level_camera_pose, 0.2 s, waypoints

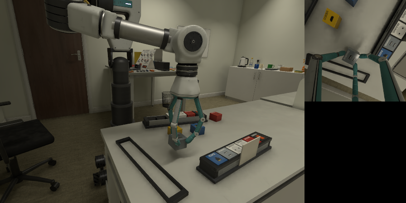R 98 262 449, 0 100 0, 45 0 -89, 43, tips 0 -43 200, 17 11 200, -18 10 199. Camera 337, 1 29 96, 100 -2 0
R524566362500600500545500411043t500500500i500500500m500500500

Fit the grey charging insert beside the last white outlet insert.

R523558368508599493543490410028t500508499i500495500m501495499
